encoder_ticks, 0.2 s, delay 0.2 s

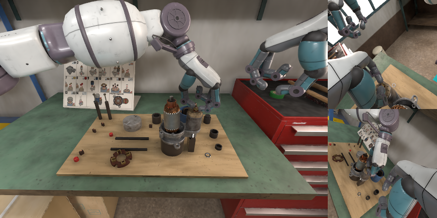R joints 4 110 58 127 106 -65 23, 571 -240 296, 0 0 -100, 84 54 0, 7, tips 24 39 134, 26 78 136, 9 54 93. L joints 136 26 -87 94 124 -74 -43, 652 -93 196, 0 8 -100, 36 93 8, 0, tips 23 -43 133, 27 -73 135, 9 -54 81. Torso joints 322. Base. Camera 258 2 435, 86 2 -52, 2 -100 0
2098,3301,2712,3489,3258,1306,2315,7,24,39,134,26,78,136,9,54,93,3596,2341,1060,3121,3463,1208,1564,0,23,-43,133,27,-73,135,9,-54,81,322,0,0,2048

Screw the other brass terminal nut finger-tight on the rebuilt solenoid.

2096,3301,2711,3490,3256,1307,2315,7,24,39,134,26,78,136,9,54,93,3711,2403,943,3271,3253,1413,2093,3,24,-41,133,27,-74,135,9,-54,81,324,0,0,2048
